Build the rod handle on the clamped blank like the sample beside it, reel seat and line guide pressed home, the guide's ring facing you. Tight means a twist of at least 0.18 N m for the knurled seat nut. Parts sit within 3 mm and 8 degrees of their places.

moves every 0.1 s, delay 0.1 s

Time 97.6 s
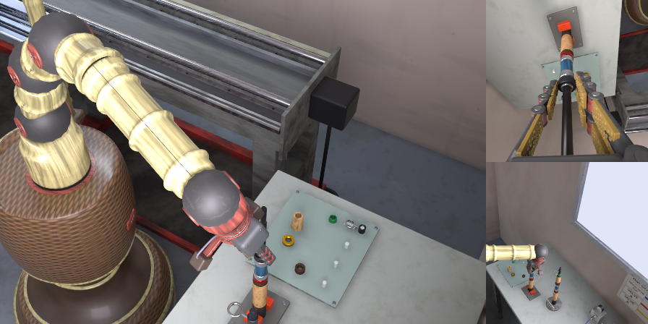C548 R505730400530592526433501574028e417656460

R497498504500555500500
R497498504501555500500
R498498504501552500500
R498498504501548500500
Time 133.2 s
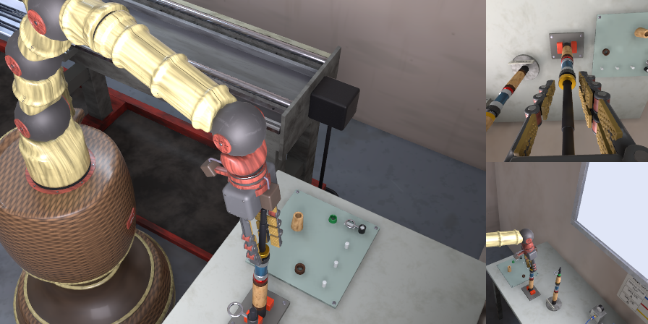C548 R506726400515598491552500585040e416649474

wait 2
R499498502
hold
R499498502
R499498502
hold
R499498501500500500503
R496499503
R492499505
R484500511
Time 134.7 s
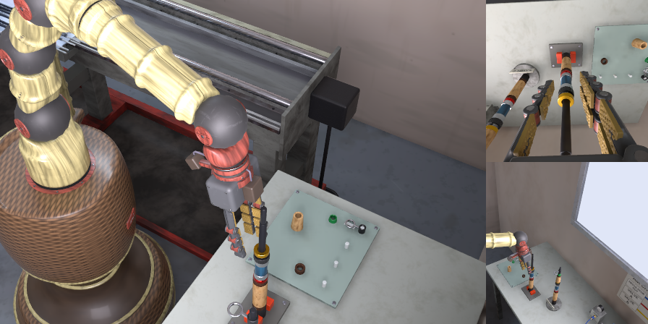C548 R499728407515598491552500585043e408645480

R523533540
R526532539
R526531540
R526531540
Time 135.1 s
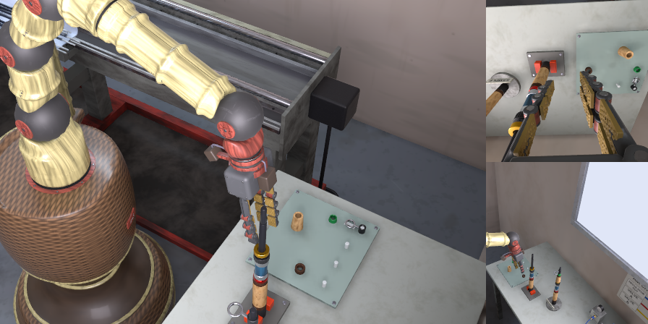C548 R507741424514599491552500585043e412646484

R526531540500500499500
R526532540
R526532540
R523531537
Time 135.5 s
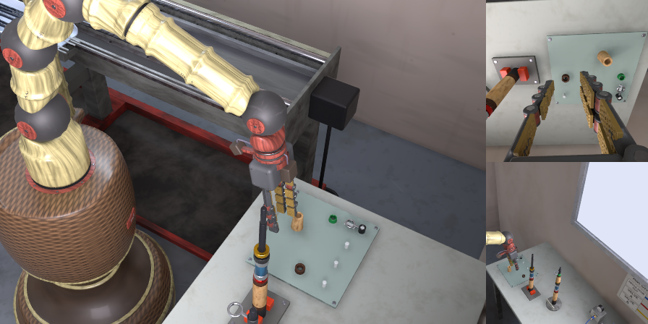C548 R518755440514599490553501585043e419649487

R520529534
R516524528
R511519523
R506514516
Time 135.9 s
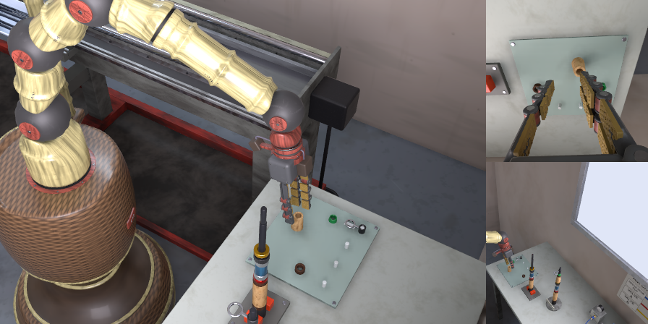C548 R527768454514599490553501585043e427653490

R503509510
R501503504
R500500501
hold
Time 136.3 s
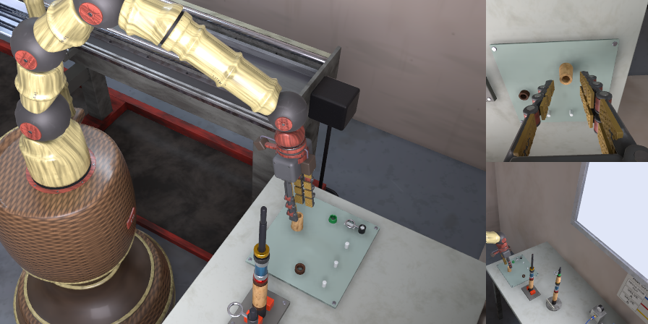C548 R530773459515598491552500585043e430655491

hold
hold
hold
R499499498
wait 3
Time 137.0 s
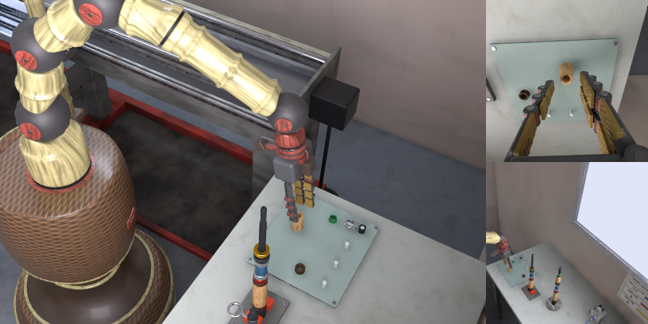C548 R530773459515598491552500585043e430655491

R498501500
R498505500
R498512500
R499516499
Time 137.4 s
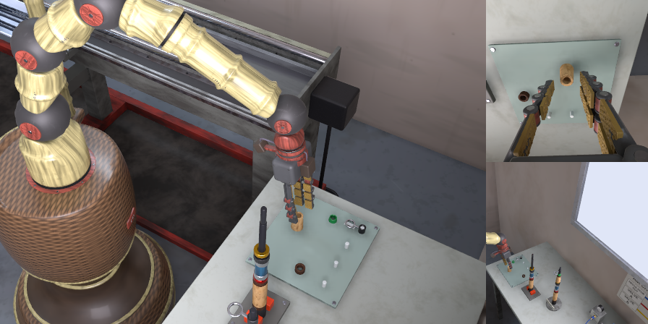C548 R529775459515598491552500585043e430655491

R499518499
R499515500500500500476
R499510500
R499505500
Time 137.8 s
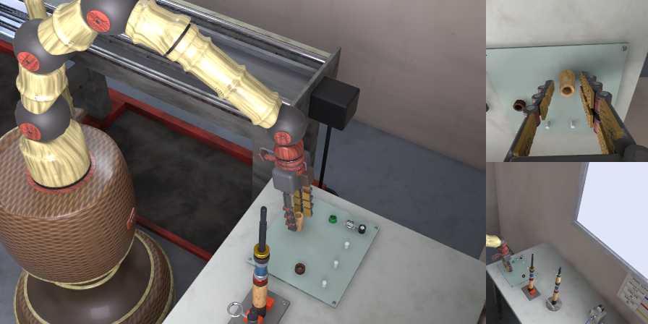C548 R529782459514599491552500585043e433658490

hold
hold
hold
hold
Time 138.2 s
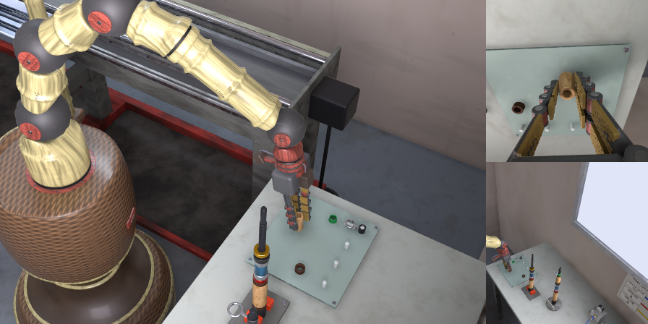C548 R529783458514599491552500585026e434658490

hold
R500499500500500500493
R499499500500500500504
R499498500
hold
R499496500
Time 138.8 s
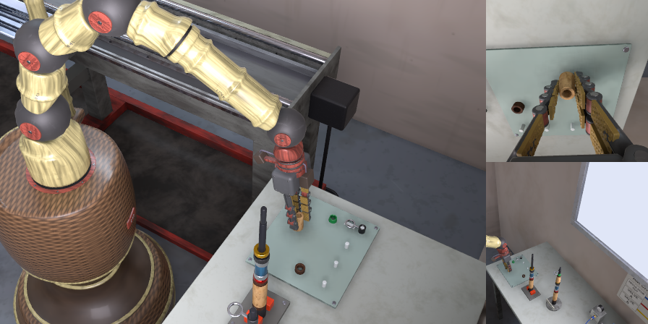C548 R529783459514599491552500585025e434658490

R499492500
R499484500
R499474499
R499462498
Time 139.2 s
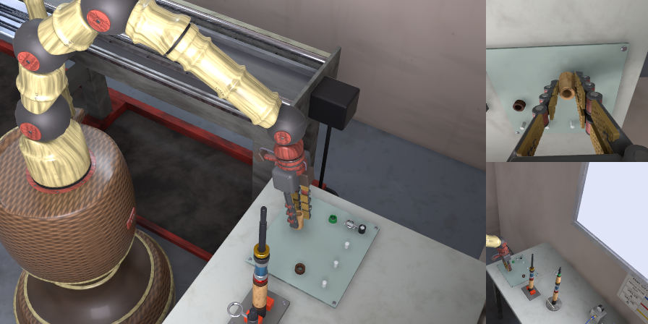C548 R529781459514599491552500585025e433657490

R498453497
R495449492
R492447485
R490448479
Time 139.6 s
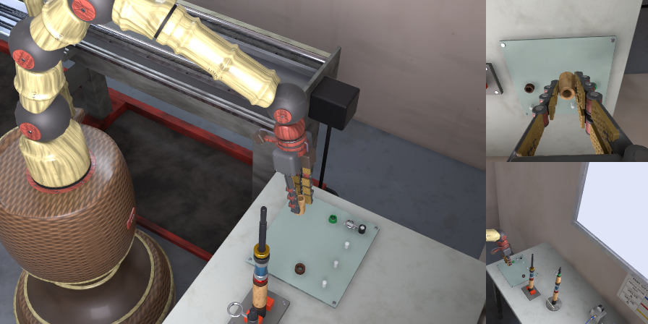C548 R529763457515598491552500585025e426652492

R490448475
R490449475
R489450475
R489450476
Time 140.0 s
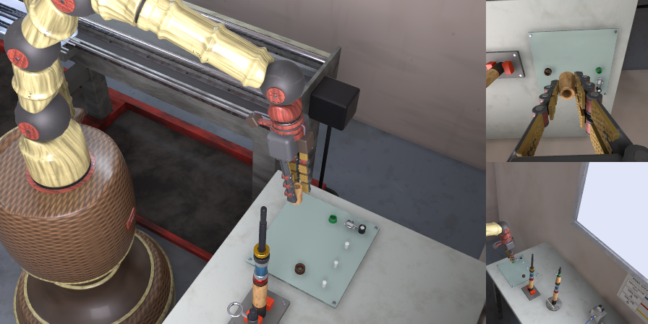C548 R525742448515598491552500585025e420647490

R489449476
R489449476
R489449476
R489450475
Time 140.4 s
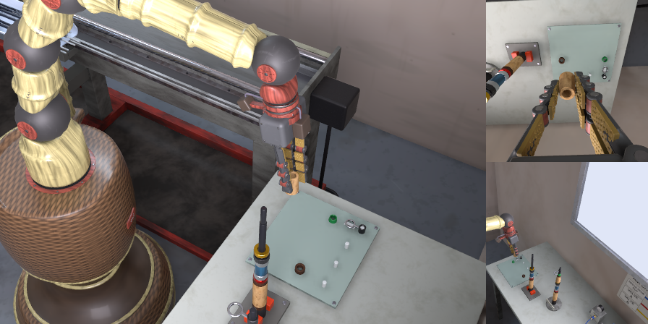C548 R521722438515598491552500585025e416645488

R489449476
R489450476
R489450476
R488453473
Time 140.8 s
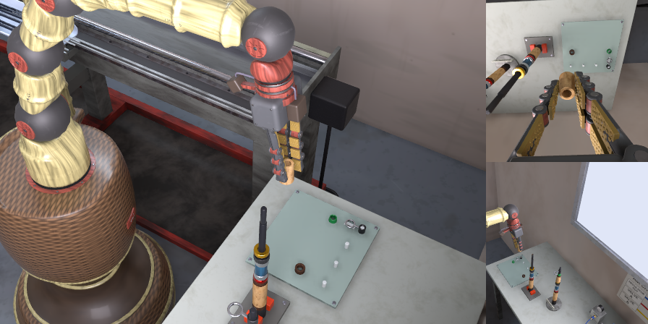C548 R517701428515598491552500585025e415644485

R487456469
R485464465
R484474463
R485485466
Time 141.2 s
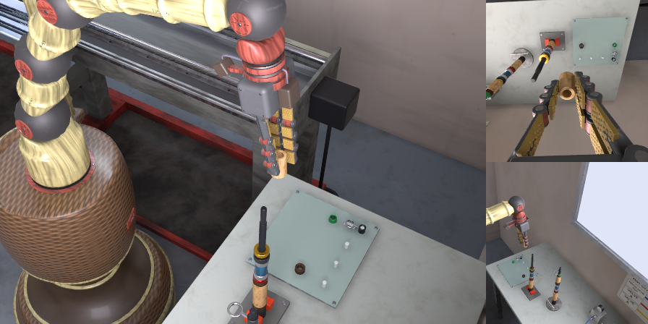C548 R512683415515599491552500585025e419647477

R488492471
R491496480
R494497488
R496497494
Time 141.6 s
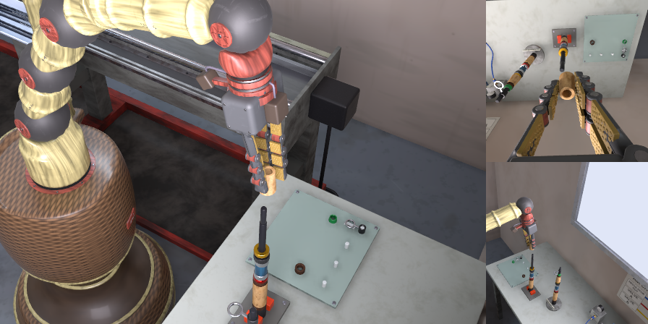C548 R507679402515599492552499585025e421650470

hold
hold
R499499502
hold
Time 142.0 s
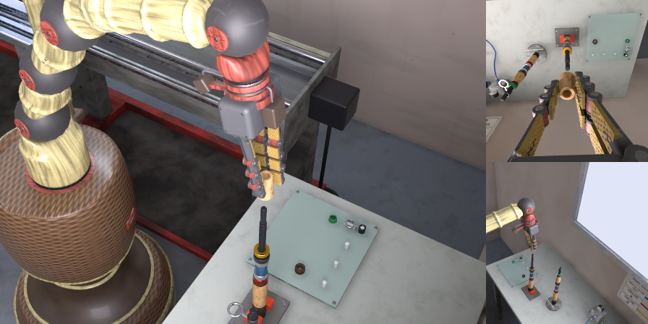C548 R506679400515599491552500585025e421650469

R499501502
R499505502
R499511502
R498517502
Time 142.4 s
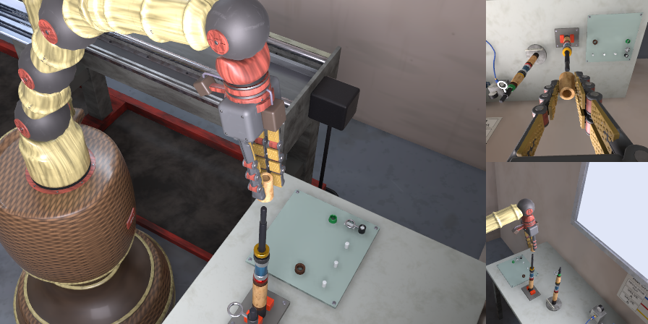C548 R506681400515599491552500585025e421650469

R498520503
R499521502
R499519502
R499520501
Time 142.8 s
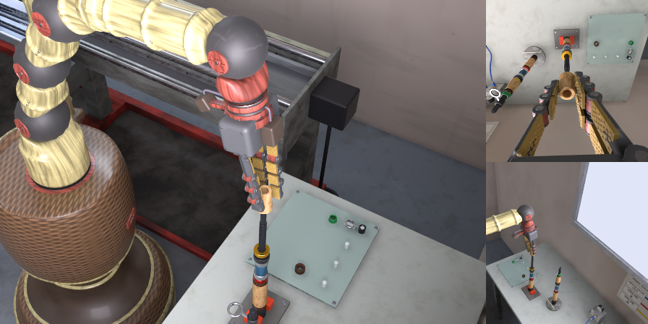C548 R506690401515599491552500585025e418648472

R499519501
R499520502
R499522502
R499524502
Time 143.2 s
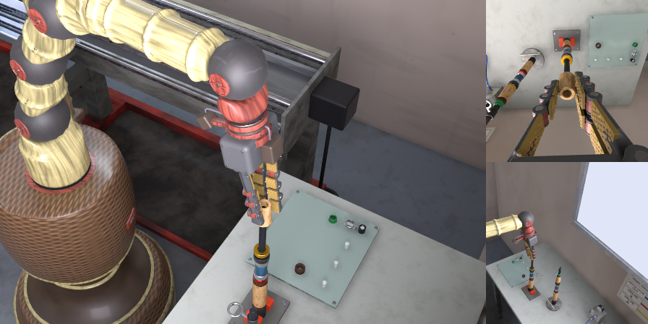C548 R506699401515598491552500585025e416648473

R499529501
R499532501
R498532501
R498526501
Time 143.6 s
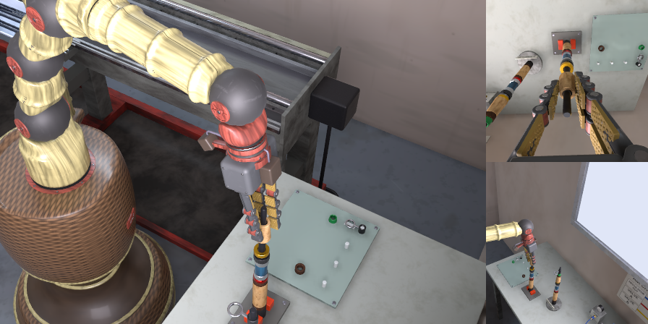C548 R506712401515599491552500585025e415647474

R499517502
R499510502
R499506502500500500516
R499502501
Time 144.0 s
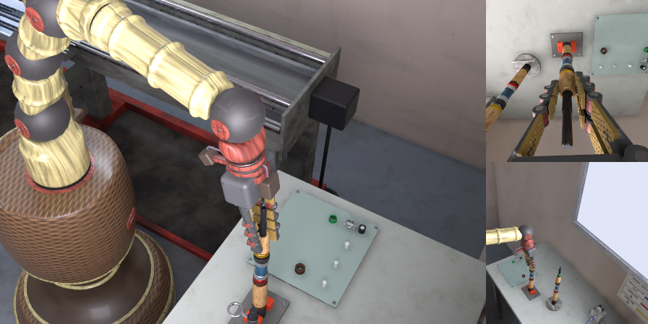C548 R506720401515598491552500585025e415648475

R499500501
hold
hold
hold
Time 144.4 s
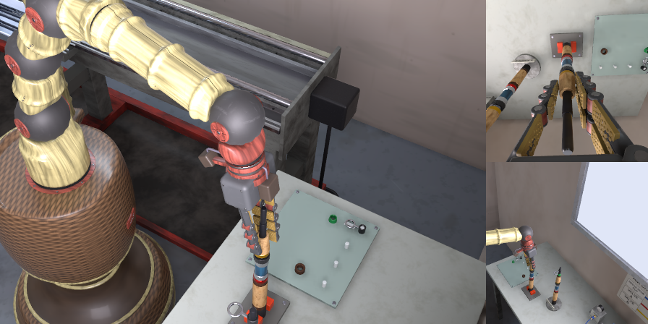C548 R506721401515599491552500585031e415648475

hold
hold
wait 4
R499498503
hold
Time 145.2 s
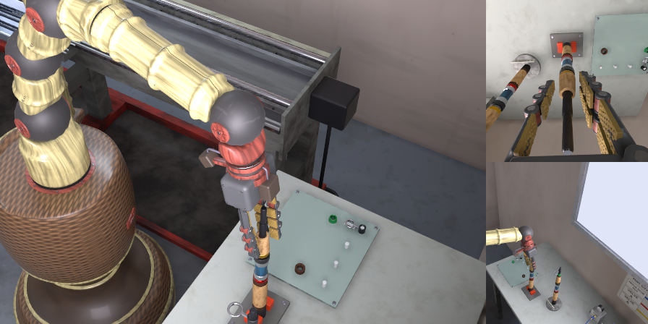C548 R506721401515599491552500585042e415648475

hold
hold
R496499503
R491500507
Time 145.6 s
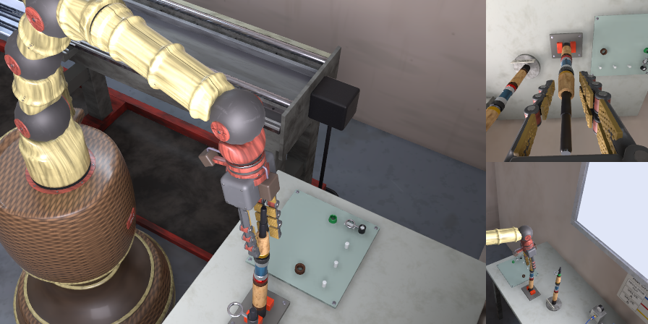C548 R506721401515599491552500585042e415648475

R483501512
R478503517
R488516521
R504529524
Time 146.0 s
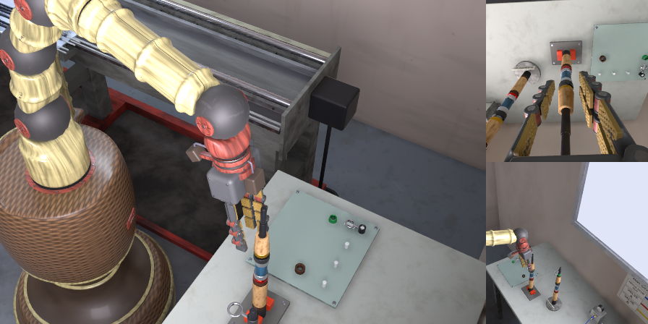C548 R499722406515598491552500585042e409645479

R520539523
R528541520
R530541519
R530540520
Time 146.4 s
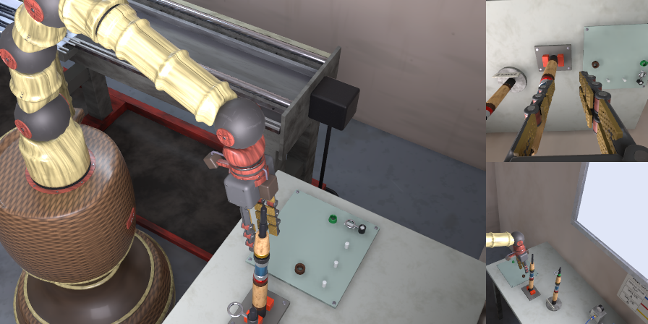C548 R509741416514599491552500585042e415648480

R530540520
R530540520
R530541518
R528542517500500499496
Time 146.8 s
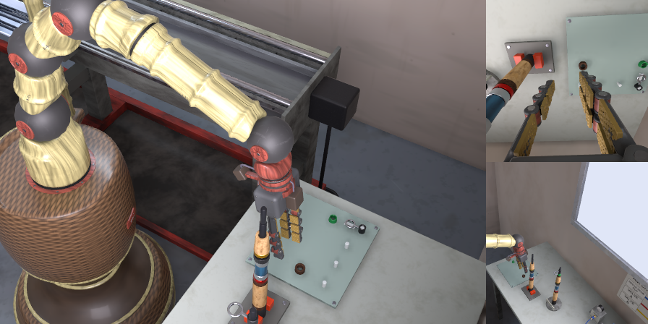C548 R520756423514599491552500585042e423652479

R521541513
R515538510
R508532506
R504526503
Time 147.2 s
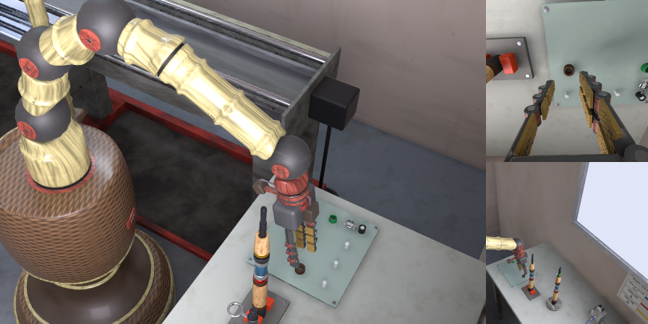C548 R529775428514599491553500585039e435661477

R501517501
R499510500
R499503500
hold
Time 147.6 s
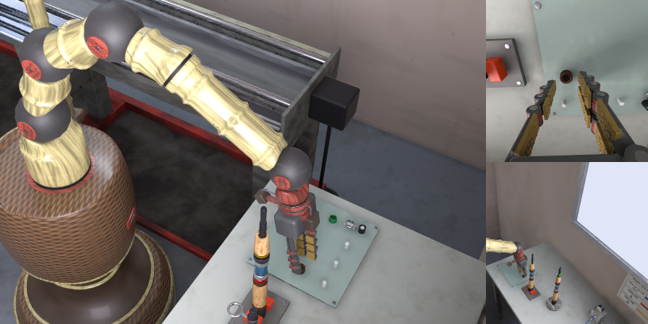C548 R530781428515599491553500585038e436663476

hold
R499501500
R500504500
R500508500
R500510500500500500479
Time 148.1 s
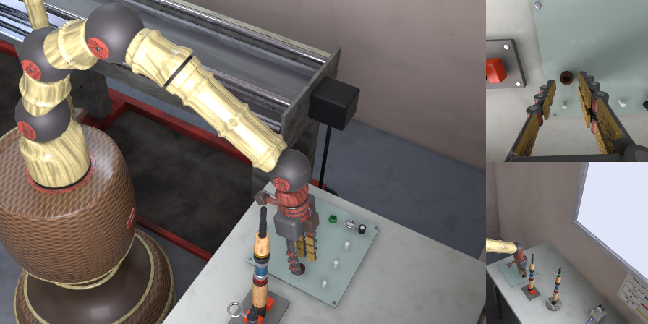C548 R530782428515599491553500585038e437663476

R500508500
R500504500
R499501500
Re505499499
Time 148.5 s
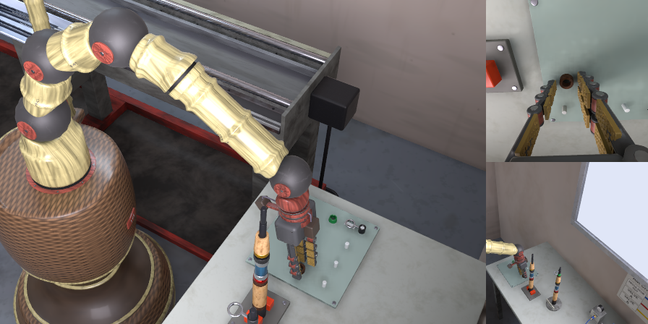C548 R530786428514599491553500585033e438665475

hold
hold
hold
R499498501500500500492
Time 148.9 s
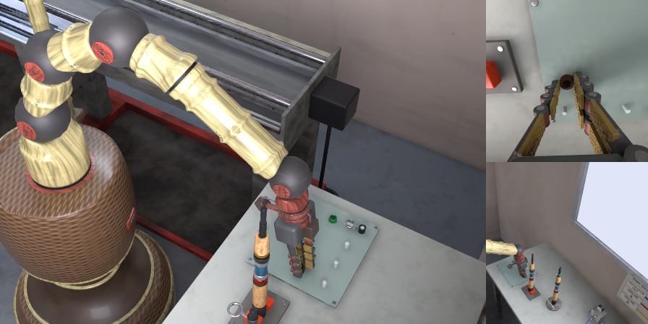C548 R530786428515599491553500585023e438665475

hold
hold
R499494501
R499488500
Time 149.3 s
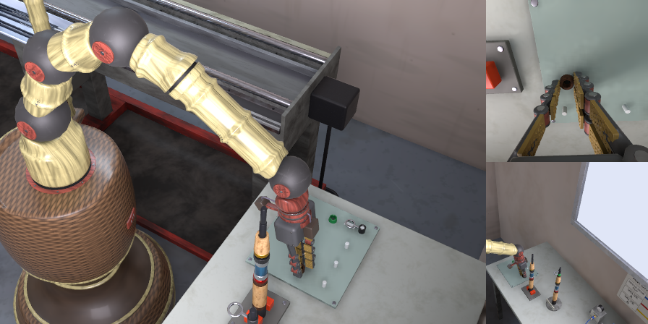C548 R530786428514599491553500585022e438664475

R499478500
R499469500
R499457500
R498449499
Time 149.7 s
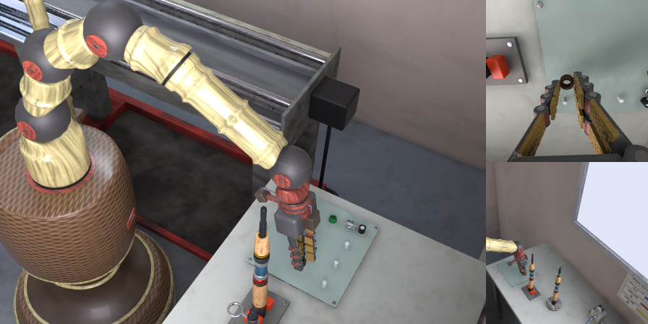C548 R530777428515599491553500585022e436662476

R495444497
R493444494
R492444492
R492444491
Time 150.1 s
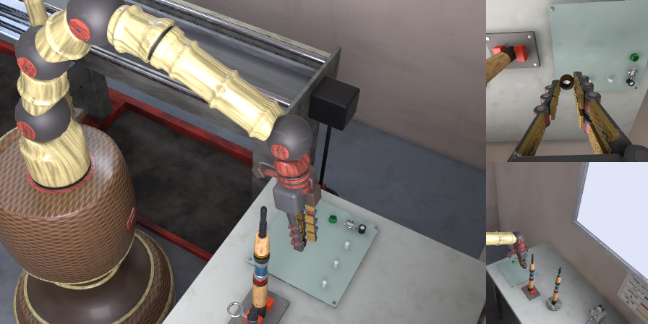C548 R528752425515598491552500585022e428654479

R492443491
R491444492
R491444492
R492443492
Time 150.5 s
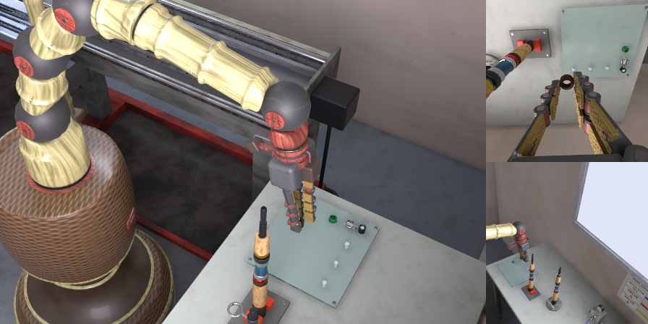C548 R525732422515598491552500585022e424651480

R491444492
R491444492
R491444492
R491445491
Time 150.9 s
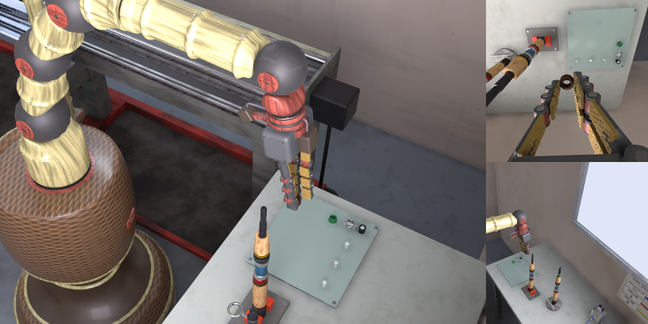C548 R522709418515598491552500585022e422648479

R488448487
R483452482
R479462477
R476473474
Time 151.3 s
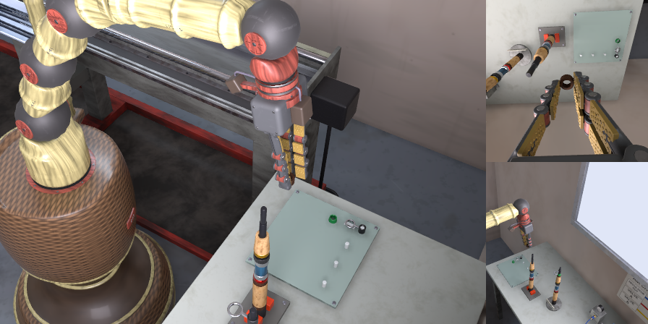C548 R516688412515599491552500585022e423649476

R478485475
R481492479
R487496487
R492498493
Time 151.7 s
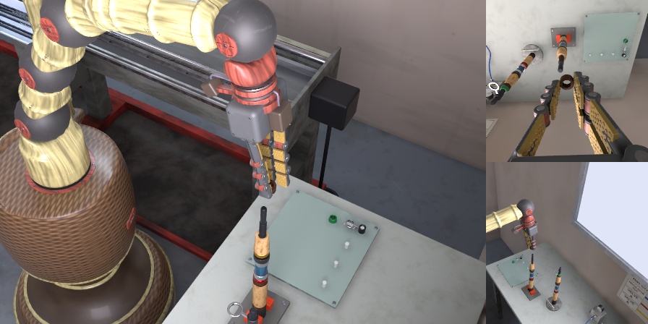C548 R508683402515599492552499585022e421650471

R496499498
R498499500499500500500
hold
hold
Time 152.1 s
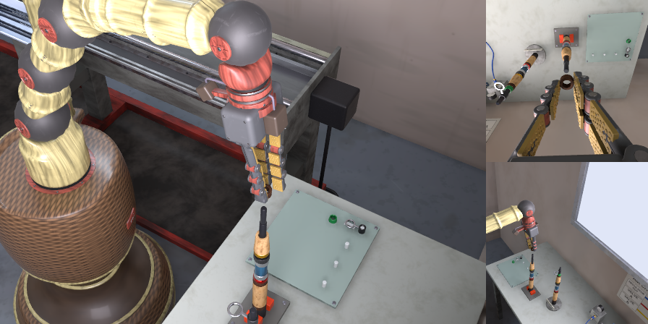C548 R507683401515598491552500585022e421650470

R499502501
R499508501
R499515501
R498520501
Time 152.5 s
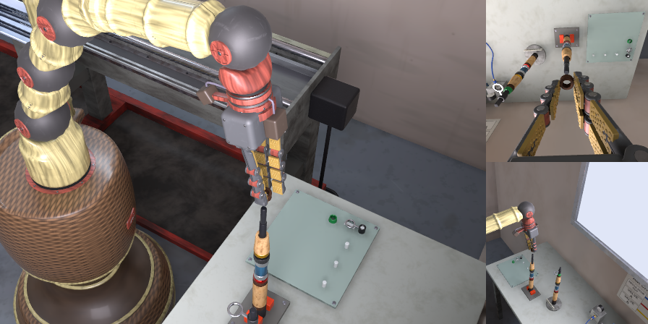C548 R507685400515598491552500585022e420649470

R498523501
R499522501
R499521502
R499520502
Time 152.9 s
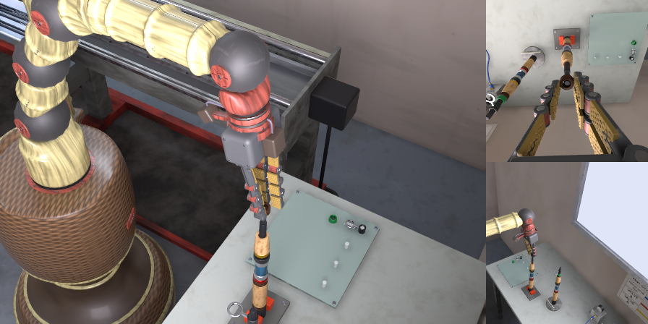C548 R507695400515598491552500585022e418648472

R499521502
R499521501
R499521501
R499521501
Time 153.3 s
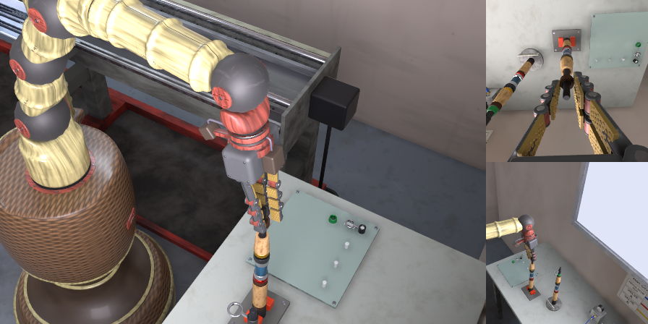C548 R507705400515598491552500585022e416647474

R499516502
R499509502500500500512
R499504501
hold
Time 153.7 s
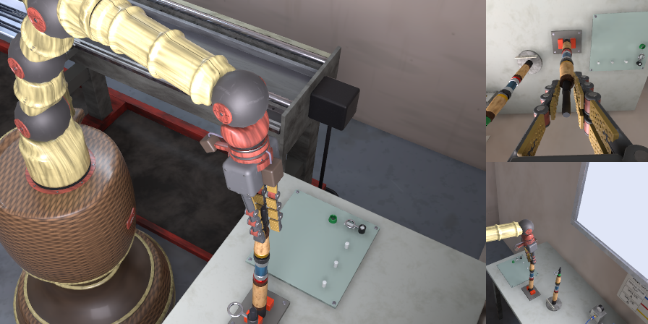C548 R507711401515598491552500585022e416647474

hold
hold
hold
hold
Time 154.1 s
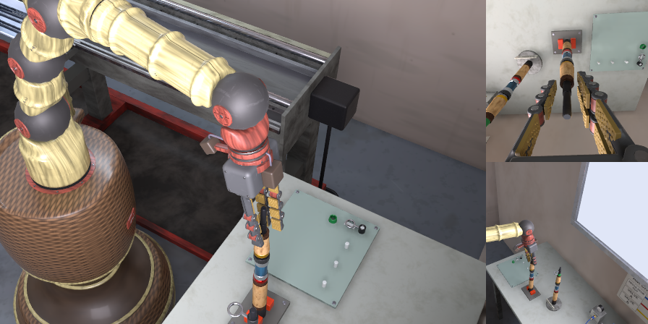C548 R507712400515599491552500585035e416648474

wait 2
R495499504
R491500507
R483501512
R479503516
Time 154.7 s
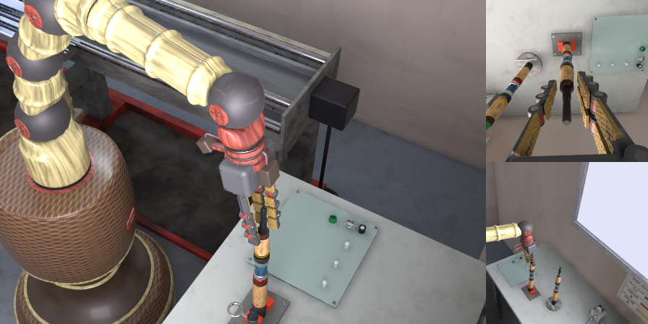C548 R505712402515599491552500585035e414647475

R487512524
R501522530500499500500
R517531533
R526534531500499500500
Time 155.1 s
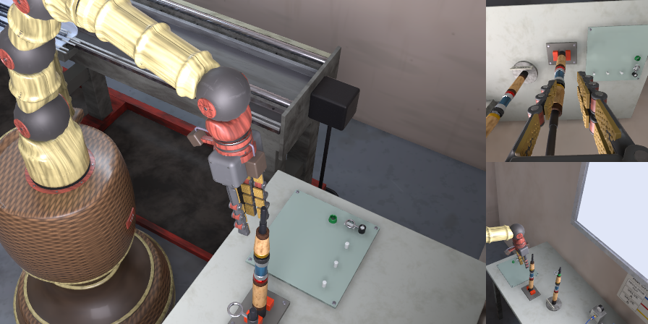C548 R503721414515598491552500586035e409644483

R529534530500498500500
R529533530
R529532530
R529533530501498499500
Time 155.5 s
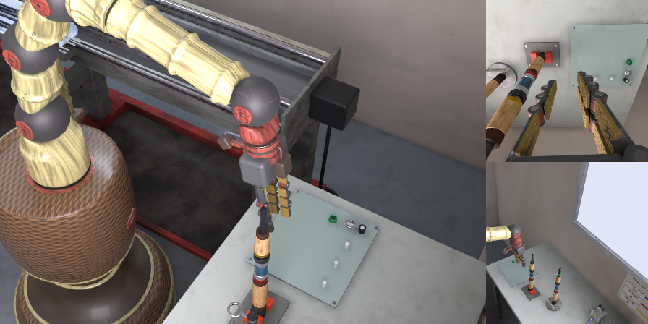C548 R516736426514599491550501586035e416647484

R529533530
R529534530500498499500
R529534530
R529533530500498499500
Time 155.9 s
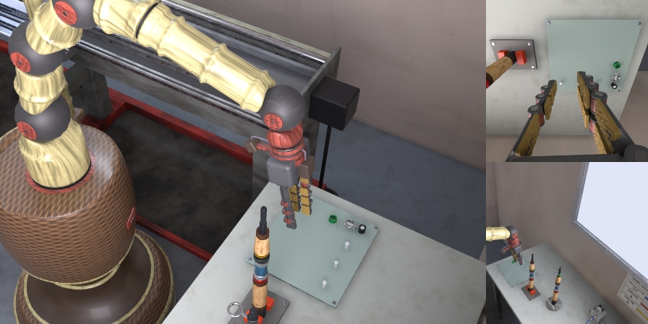C548 R526749436515598491548501588035e423650485

R529533530
R530534529
R530533529501498499500
R529532529
